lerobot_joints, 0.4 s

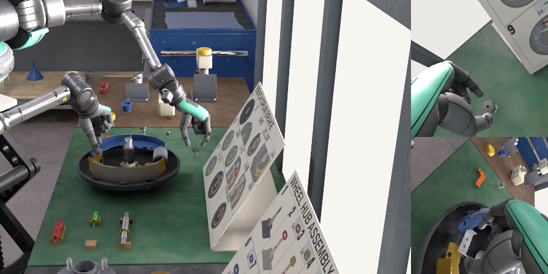R joints 61 26 -65 101 84 -72 -60, 406 64 111, 20 11 -97, -49 87 0, 32, tips 15 14 124, 15 80 125, 6 44 74, -10 40 66, -21 39 59. L joints 103 57 -124 96 49 -54 90, 562 334 48, -1 -1 -100, -88 -48 2, 16, tips 15 -25 124, 15 -69 125, 6 -43 74, -10 -40 66, -22 -39 60. Torso joints 273. Base. Camera 1338 -1214 800, -40 83 -39, 90 44 2
{"right_j1.pos": 60.9, "right_j2.pos": 25.8, "right_j3.pos": -65.1, "right_j4.pos": 101.2, "right_j5.pos": 84.1, "right_j6.pos": -71.5, "right_j7.pos": -59.6, "right_grip.pos": 34, "right_thumb_x.pos": 15.0, "right_thumb_y.pos": 14.2, "right_thumb_z.pos": 124.2, "right_index_x.pos": 15.2, "right_index_y.pos": 79.7, "right_index_z.pos": 125.0, "right_middle_x.pos": 6.4, "right_middle_y.pos": 43.7, "right_middle_z.pos": 73.7, "right_ring_x.pos": -10.2, "right_ring_y.pos": 40.0, "right_ring_z.pos": 66.2, "right_little_x.pos": -21.3, "right_little_y.pos": 38.7, "right_little_z.pos": 59.3, "left_j1.pos": 102.5, "left_j2.pos": 56.8, "left_j3.pos": -123.7, "left_j4.pos": 96.1, "left_j5.pos": 49.3, "left_j6.pos": -54.2, "left_j7.pos": 89.6, "left_grip.pos": 17, "left_thumb_x.pos": 15.1, "left_thumb_y.pos": -24.7, "left_thumb_z.pos": 124.3, "left_index_x.pos": 15.3, "left_index_y.pos": -68.9, "left_index_z.pos": 125.1, "left_middle_x.pos": 6.3, "left_middle_y.pos": -43.3, "left_middle_z.pos": 74.3, "left_ring_x.pos": -10.0, "left_ring_y.pos": -40.4, "left_ring_z.pos": 66.3, "left_little_x.pos": -21.6, "left_little_y.pos": -39.1, "left_little_z.pos": 59.8, "t1.pos": 272.7, "forward.pos": 0.0, "left.pos": 0.0, "turn_left.pos": 0.0}

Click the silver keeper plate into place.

{"right_j1.pos": 64.5, "right_j2.pos": 19.5, "right_j3.pos": -65.9, "right_j4.pos": 90.7, "right_j5.pos": 90.0, "right_j6.pos": -80.1, "right_j7.pos": -57.4, "right_grip.pos": 24, "right_thumb_x.pos": 15.0, "right_thumb_y.pos": 21.7, "right_thumb_z.pos": 124.2, "right_index_x.pos": 15.2, "right_index_y.pos": 71.7, "right_index_z.pos": 125.0, "right_middle_x.pos": 6.5, "right_middle_y.pos": 43.7, "right_middle_z.pos": 72.8, "right_ring_x.pos": -10.2, "right_ring_y.pos": 40.5, "right_ring_z.pos": 65.2, "right_little_x.pos": -21.1, "right_little_y.pos": 39.2, "right_little_z.pos": 58.4, "left_j1.pos": 102.6, "left_j2.pos": 56.8, "left_j3.pos": -123.7, "left_j4.pos": 96.2, "left_j5.pos": 49.3, "left_j6.pos": -54.3, "left_j7.pos": 89.6, "left_grip.pos": 17, "left_thumb_x.pos": 15.1, "left_thumb_y.pos": -23.9, "left_thumb_z.pos": 124.7, "left_index_x.pos": 15.2, "left_index_y.pos": -68.9, "left_index_z.pos": 125.4, "left_middle_x.pos": 6.2, "left_middle_y.pos": -43.3, "left_middle_z.pos": 74.4, "left_ring_x.pos": -10.1, "left_ring_y.pos": -40.4, "left_ring_z.pos": 65.6, "left_little_x.pos": -21.1, "left_little_y.pos": -38.5, "left_little_z.pos": 59.2, "t1.pos": 272.7, "forward.pos": 0.0, "left.pos": 0.1, "turn_left.pos": 0.0}
